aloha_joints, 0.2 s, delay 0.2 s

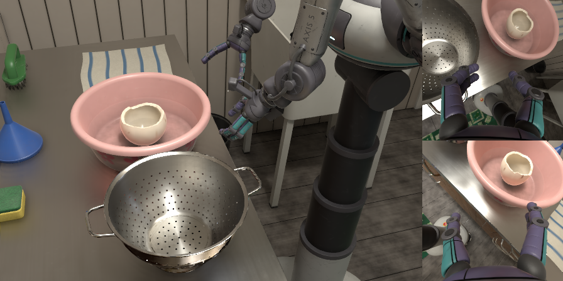R joints 133 51 -15 143 -48 44 25, 256 -203 136, 64 42 -64, 70 -66 28, 83, tips 0 -50 96, 8 49 97, -8 49 97. L joints 141 -6 5 134 -41 37 116, 325 78 191, 49 -45 -75, -47 -86 21, 39, tips 0 27 97, 8 -23 96, -8 -23 96. Torso joints 495. Camera 525 685 665, -21 -75 -63, -97 26 1
[2.468, -0.098, 0.095, 2.341, -0.716, 0.638, 2.032, 0.47, 0.000, 0.027, 0.097, 0.008, -0.023, 0.096, -0.008, -0.023, 0.096, 2.314, 0.896, -0.265, 2.503, -0.840, 0.766, 0.433, 1.00, 0.000, -0.050, 0.096, 0.008, 0.049, 0.097, -0.008, 0.049, 0.097, 0.495]

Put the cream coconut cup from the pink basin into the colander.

[2.366, -0.357, 0.350, 1.941, -0.173, 0.299, 2.036, 0.46, 0.000, 0.025, 0.096, 0.008, -0.025, 0.097, -0.008, -0.025, 0.097, 2.311, 0.897, -0.263, 2.501, -0.841, 0.766, 0.433, 1.00, 0.000, -0.050, 0.096, 0.008, 0.049, 0.097, -0.008, 0.049, 0.097, 0.495]
